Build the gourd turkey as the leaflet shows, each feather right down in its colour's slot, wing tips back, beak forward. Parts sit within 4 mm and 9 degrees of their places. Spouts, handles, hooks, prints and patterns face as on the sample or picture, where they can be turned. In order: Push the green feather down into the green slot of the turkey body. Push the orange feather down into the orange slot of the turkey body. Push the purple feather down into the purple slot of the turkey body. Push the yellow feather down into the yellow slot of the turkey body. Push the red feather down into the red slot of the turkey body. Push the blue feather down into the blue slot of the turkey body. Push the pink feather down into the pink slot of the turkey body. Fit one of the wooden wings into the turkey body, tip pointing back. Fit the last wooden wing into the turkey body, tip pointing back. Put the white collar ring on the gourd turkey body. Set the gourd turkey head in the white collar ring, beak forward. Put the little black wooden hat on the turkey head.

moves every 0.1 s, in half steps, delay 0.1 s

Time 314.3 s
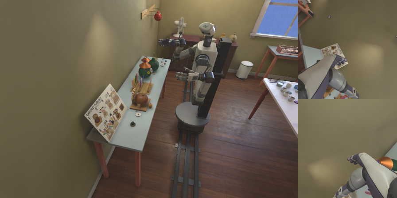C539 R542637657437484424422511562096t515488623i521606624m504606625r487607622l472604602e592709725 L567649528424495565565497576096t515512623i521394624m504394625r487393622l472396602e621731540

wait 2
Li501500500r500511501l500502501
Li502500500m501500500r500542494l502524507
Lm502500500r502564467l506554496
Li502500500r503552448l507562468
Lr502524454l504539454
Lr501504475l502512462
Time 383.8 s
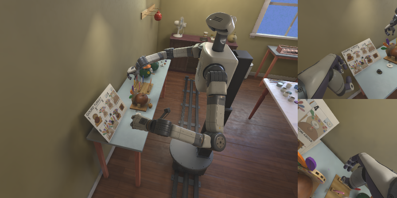C539 R468692567506596526402501521022t515528624i524566625m506565625r490541565l478539560e551645603 L492669405484588544586534462012t517473606i518434608m507456574r490459566l479461560e591672381

R501548617500502500500
R499548618e542500541
R498548616e538498536
R498548616e535500531
R500550615500502500500e530504524
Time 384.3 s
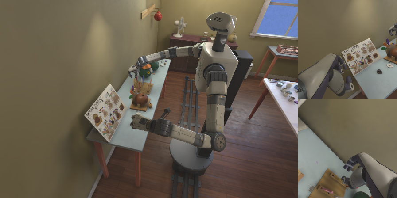C539 R468703594507596526403501522022t515528624i524566625m506565625r490541566l478539560e562646614 L492669405484588544586534462012t517473606i518434608m507456574r490459566l479461560e591672381

R499552613e524506518
R498560595e516510505
R500570573501502502500
R500572540
R499566517t500504500i500496500m500495500
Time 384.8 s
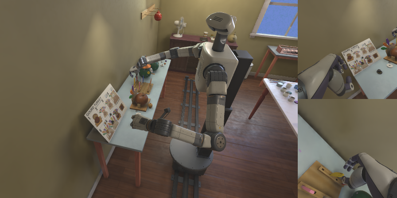C539 R468718617507597525403501524022t515528624i524566625m506565625r490541566l478539560e566648617 L492669405484588544586534462012t517473606i518434608m507456574r490459566l479461560e591672381

R499556503
R499544498t500504500i500496500m500496500
R502526499t500505499i499498500m500498499
Rt499500500i499500500
R500502500t499500500i500499500m500501500
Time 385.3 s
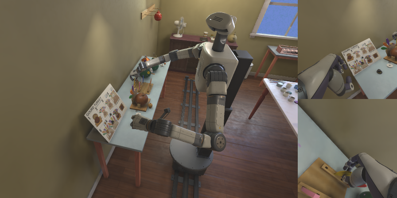C539 R467728618507596525403500524012t515534624i524561625m506560625r490541566l478539560e565654613 L492669405485588544586534462012t517473606i518434608m507456574r490459566l479461560e591672381

R500500500t500499500m500501500
hold
Rt500505500i500495500m500496500
Rt500504500
Rt500504500i500495500m500496500
Rt500504500i500495500m500495500
Rt500504500i500495500
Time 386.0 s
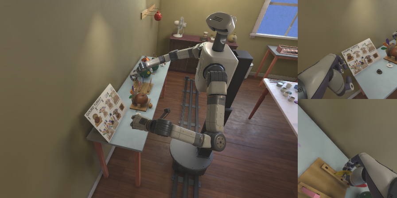C539 R468728618506596525403500524005t515537624i524556625m506557625r490541566l478539560e566654612 L492669405485588544586534462012t517473606i518434608m507456574r490459566l479461560e591672381

Rt500499500m500495500
Rt501506498i499498499m500499499
Rt501512495i498496497m499497497r500500498l501501498
Rt502519493i498494497m499496496r500500497
Rt502516494m499494497l501501497
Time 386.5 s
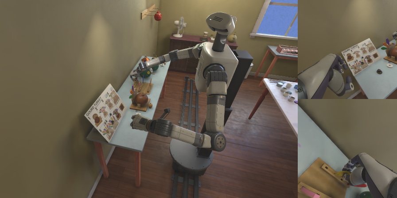C539 R467728618506596525403500524002t515537625i524553626m507554625r490541566l478539559e566654612 L492669405484588544586534462012t517473606i518434608m507456574r490459566l479461560e591672381

R500492500t502514495i498492497r500500497
R500476500m500493497r500500497l500500498
R500458500l500500498
R499446498r500500497l500500498
R500430492
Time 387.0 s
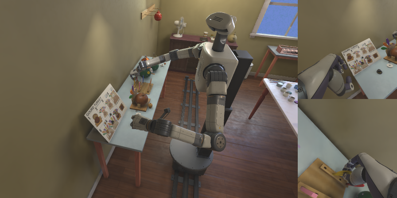C539 R468725618506596526403500524000t515539624i523554625m506555625r490541561l479540555e566652614 L492669405485588544586534462012t517473606i518434608m507456574r490459566l479461560e591672381

R500412479r500501497l500501498e506462525
R503402457e501460523
R504406432500500500500
R507422408r500501498l500501498
R506440391501500502500
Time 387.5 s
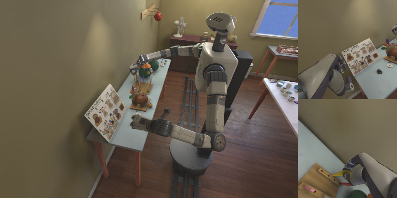C539 R468705611506596526403500524000t515539624i523554625m506555625r490541558l478541553e567645619 L492669405485588544586534462012t517473606i518434608m507456574r490459566l479461560e591672381

R508454383
R507462381e466500471
R506464379500500500500e457498463
R508466378e455500457
R508466378500500500500e454502452
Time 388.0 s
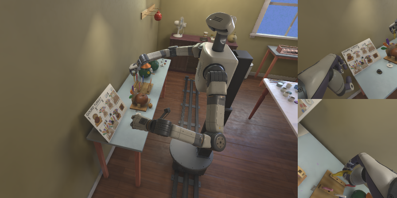C539 R470693584505596526403498524000t515539624i523554625m506555625r490542556l478542551e560644613 L492669405485588544586534462012t517473606i518434608m507456574r490459566l479461560e591672380

R508464378e452500446
R508466383501500502500e453500443
R507470387e453500437
R505484408e463500447
R503506441e478506463
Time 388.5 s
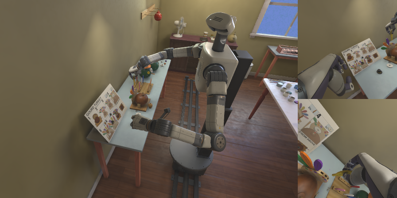C539 R472686558504596526403497524000t515539624i523554625m506555625r490542556l478542551e549645600 L492669405485588544586534462012t517473606i518434608m507456574r490459566l479461560e591672381

R502520474
hold
hold
hold
hold
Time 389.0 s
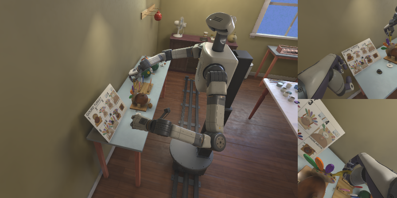C539 R473687548504596526403497524000t515539624i523554625m506555625r490542556l478542551e546646595 L492669405485588544586534462012t517473606i518434608m507456574r490459566l479461560e591672381

R499502498499502503500
R499506498499504503500
R500508500
R500508500
R500508500
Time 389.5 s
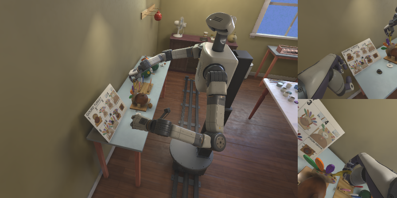C539 R473687548503597526403496525000t515539624i523554625m506555625r490542556l478542551e547646595 L492669405484588544586534462012t517473606i518434608m507456574r490459566l479461560e591672381

R500510500
R500512500
R500514500t501513495r499501500
R500514500
R500514500
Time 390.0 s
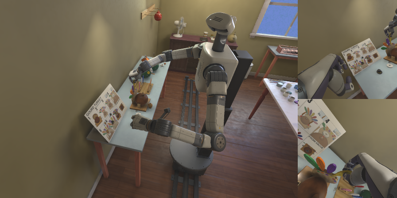C539 R473690548503597526403496526000t515539624i523554625m506555625r490542556l478542551e547648595 L492669405484588544586534462012t517473606i518434608m507456574r490459566l479461560e591672381

hold
hold
hold
R501510497
R501518497
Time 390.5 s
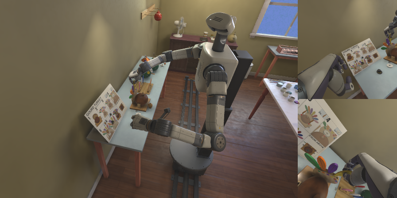C539 R473692548503597526403496526000t515539624i523554625m506555625r489543556l478542551e547648595 L492669405485588544586534462012t517473606i518434608m507456574r490459566l479461560e591672381

R501524497
R500522500
R500516500
hold
hold
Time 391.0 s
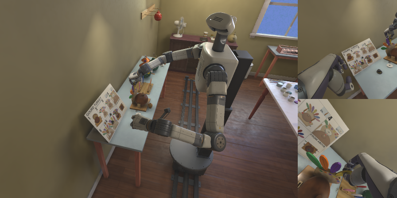C539 R473695547503597526403496526000t514539624i523554625m506555624r489543556l478542551e548650594 L492669405484588544586534462012t517473606i518434608m507456574r490459566l479461560e591672381

hold
R501506502t501510497i499495498m499495498
R500504500t500503499i500498499m500498499
R500502500t500499500i500501500m500501500
R500502500t500497500i500503500m500503500
Rt500495500i500505500m500505500
R500498500t501490500i501511500m500510500r500498503l501498502
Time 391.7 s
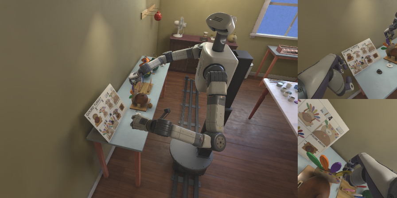C539 R473695547503597526403496526004t514537624i523555625m506556624r489543556l478542551e548650594 L492669405485588544586534462012t517473606i518434608m507456574r490459566l479461560e591672381

R500482500t501492500i500509500r500498506l500499503
R501462502m500505501r500499504l501498506
R499444509r500500503
R499438523502500499500r500500502l500500502
R499462557506500498500l500500502e512472538
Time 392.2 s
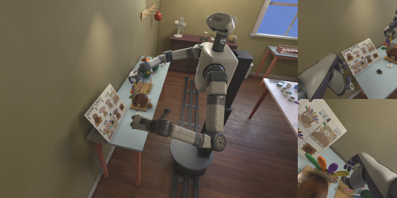C539 R473691547503597526403496526022t515528624i523565625m506565625r490541561l478540555e547648595 L492669405485588544586534462012t517473606i518434608m507456574r490459566l479461560e591672381

R501496590508500498500r500500502e527480552
R501524611507500496500r500500502
R500536615507500496500r500500502l501500501
R499540613507500496500r500500502l501500501
R501540611508500498500
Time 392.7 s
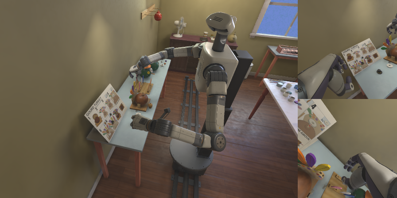C539 R473687565505595530403497525023t515528624i523566625m506565625r490541564l478539558e553645606 L492669405484588544586534462012t517473606i518434608m507456574r490459566l479461560e591672381

R501538611508500498500r500499501e543496545
R501538613508498498500e540492542
R499538613506498498500
R501540611505500496500
R499538611508500498500
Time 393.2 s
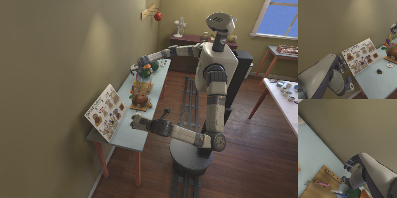C539 R473698594507593536403498524023t515528624i523566625m506565625r490540566l479539559e563644616 L492669405484588544586534462012t517473606i518434608m507456574r490459566l479461560e591672381

R499538613508500498500
R499538611508498498500
R501540613507500496500e517494514
R501542611508500498500
R500544609506500498500
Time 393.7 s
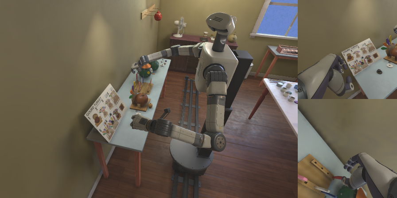C539 R472707621510591541403500524023t515528624i523566625m506565625r490540566l479539559e569644620 L492669405484588544586534462012t517473606i518434608m507456574r490459566l479461560e591672381

R501556585506498498500
R501564563506498498500
R499566532
R500562515t500503501i500496501m500496500
R500552500
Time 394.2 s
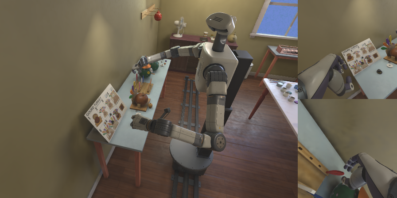C539 R473720640511588545403501523023t515528624i523566625m506565625r490540566l479539559e568648619 L492669405484588544586534462012t517473606i518434608m507456574r490459566l479461560e591672381

R499542498t500504500i500496500
R499526498t500504499i500497499m500498499
Rt501508498i500495499m500496499r500500499l500500499
Rt500501500i501500500m500499500r500500501l500500501
Ri500501500
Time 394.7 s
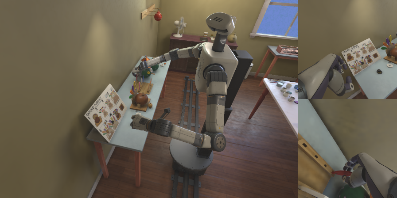C539 R473729640511588545403500523012t515533624i523560625m506560625r490540566l479539559e567652615 L492669405485588544586534462012t517473606i518434608m507456574r490459566l479461560e591672380

Rm500502501r500500501l500500501
Rt500503500i500495500m500496500
Rt500504500i500496500
Rt500504500i500495500m500495500
Rt500504500i500495500m500495500
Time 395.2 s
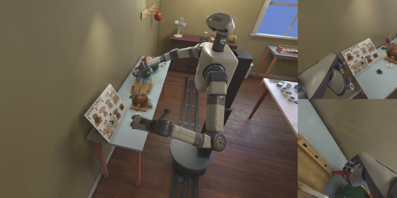C539 R473729640511588545403500523007t515536624i524557625m506557625r490540566l478539560e567652615 L492669405485588544586534462012t517473606i518434608m507456574r490459566l479461560e591672381

Rm500495500
Rt500499500i500496500m500498500
Rt500506498i499498499m500498499r500500499l501500499
Rt501513496i498496498m500496497r500500497l501500497
Rt502518493i498495497m499494496
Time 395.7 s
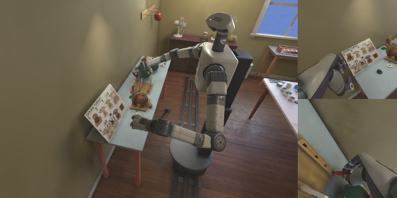C539 R472728640511588545403500523003t515536625i524553626m506554626r490540566l478539560e567652615 L492669405484588544586534462012t517473606i518434608m507456574r490459566l479461560e591672381

Rt502516494i498494497r500500497
R500492500i499492497m499492497r500500497l501500497
R500476500t501514495i499491497
R499458498m500492496r500500497
R500446494498500501500r500501497l500500498e509470522
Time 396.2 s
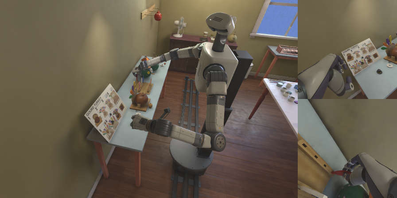C539 R473728640511588545403500523000t515539624i524555625m506554625r490540562l479539556e567651616 L492669405485588544586534462012t517473606i518434608m507456574r490459566l479461560e591672381

R501438475494500502500
R502432445490500503500r500501497l500500498
R504436413489502504500
R505442394487502504500
R506450383487500504500r500501499l500501499
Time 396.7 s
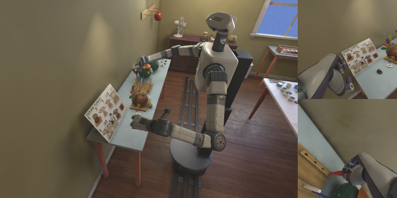C539 R473713631509591541403499524000t515538624i524554625m506553625r490541558l479539553e570645621 L492669405484588544586534462012t517473606i518434608m507456574r490459566l479461560e591672381

R506452383487500504500e494492500
R506454383487500504500e486494494
R504454384487500504500r500501499l500501499e480494489
R503454382485500505500
R505452381485500505500
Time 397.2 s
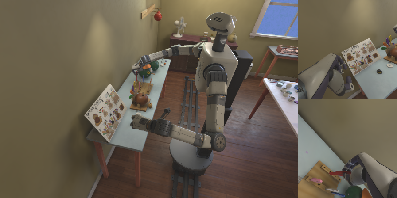C539 R474701603506595531403498524000t515538624i524554625m506553625r490542557l478541552e569644621 L492669405485588544586534462012t517473606i518434608m507456574r490459566l479461560e591672381

R505452381486500502500
R505452381487500504500
R504456386487500504500e461498468
R504460390487500504500
R503476409489500504500
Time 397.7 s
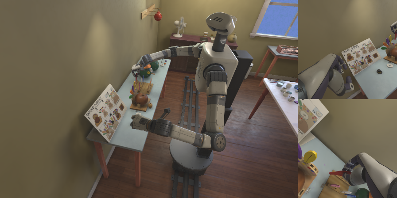C539 R476690575502598520403497524000t515538624i524554625m506553625r490542556l478541551e562645615 L492669405485588544586534462012t517473606i518434608m507456574r490459566l479461560e591672381

R501500437
R499514469496500501500
hold
R499506498
hold
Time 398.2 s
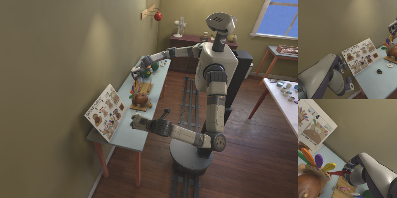C539 R476689561500599514403497524000t515538624i524554625m506553625r490542556l478541551e557646609 L492669405485588544586534462012t517473606i518434608m507456574r490459566l479461560e591672381

hold
R499502498
R499504498499498503500
R499506498
R500506500
R499508498
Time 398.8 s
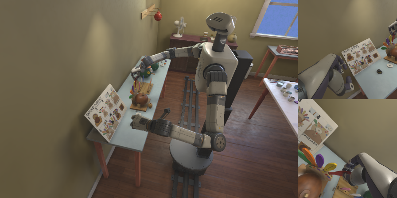C539 R476690560499599514403496524000t515538624i524554625m506553625r490542556l478541551e558647609 L492669405485588544586534462012t517473606i518434608m507456574r490459566l479461560e591672381

R499510496
R498512494
R498512494
R498516494
R500520494500500500500
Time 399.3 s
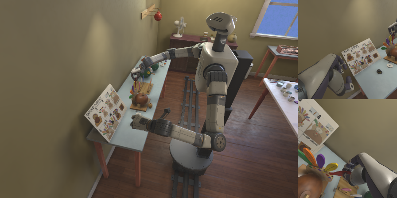C539 R475691560498599514403495524000t515538624i524553625m506553625r490542556l478541551e557648609 L492669405484588544586534462012t517473606i518434608m507456574r490459566l479461560e591672381

Rt503515495m499493497r499501499l500501500
R501520496
R501520496
hold
hold
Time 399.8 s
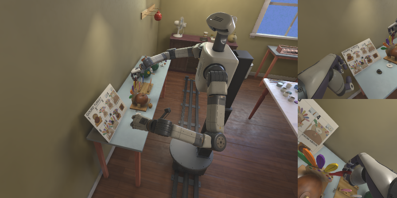C539 R475692560497599514403494524000t514539624i524553625m506554625r490543556l478542551e557648608 L492669405484588544586534462012t517473606i518434608m507456574r490459566l479461560e591672381

R503510497t505518493i497490496m500491496
R504502501t505519493
R503496503
R502490506
R501490504m499490495
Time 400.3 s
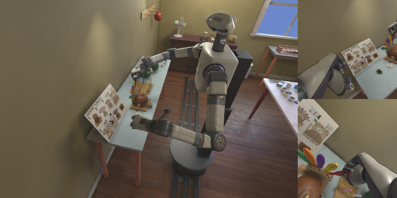C539 R475691560498599514403495524000t516539624i524554626m507554625r490543556l478542551e558648609 L492670405485588544586534462012t517473606i518434608m507456574r490459566l479461560e591672381

R501492504
hold
hold
hold
R500500500503502501500
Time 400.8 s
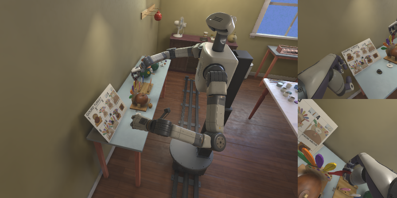C539 R476690561498599514403495524000t516539624i524554626m507554625r490543556l478542551e558647609 L492669405484588544586534462012t517473606i518434608m507456574r490459566l479461560e591672380

R501500497503502503500
R501500497503502503500
R501502497
R499506498
R499510496
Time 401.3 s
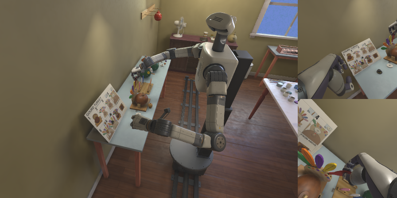C539 R476690561497599516403493525000t516539624i524554626m507554625r490543556l478542551e558648609 L492669405484588544586534462012t517473606i518434608m507456574r490459566l479461560e591672381

R499512496
R499514496
R499514496
R501514496
R501510496
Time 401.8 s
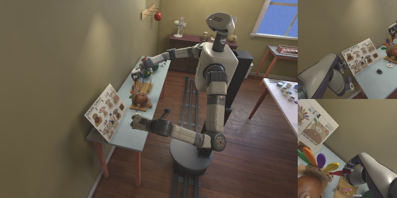C539 R475693560497599516403493525000t516539624i524554626m507554625r490543556l478542551e557649608 L492669405484588544586534462012t517473606i518434608m507456574r490459566l479461560e591672381

hold
hold
hold
R499508496
R498516494t503517494i498490496e497500497
R498522492t503516494m498491496
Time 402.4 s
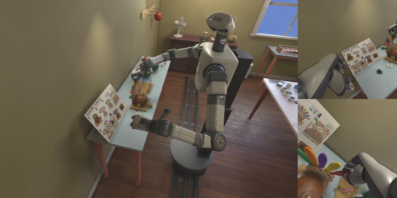C539 R476694559497599516403493525000t516539624i524554626m507554625r490543556l478542551e557650608 L492669405484588544586534462012t517473606i518434608m507456574r490459566l479461560e591672381

R498522494i498491496
R499516496m498492496
R499508498t502515494
hold
hold
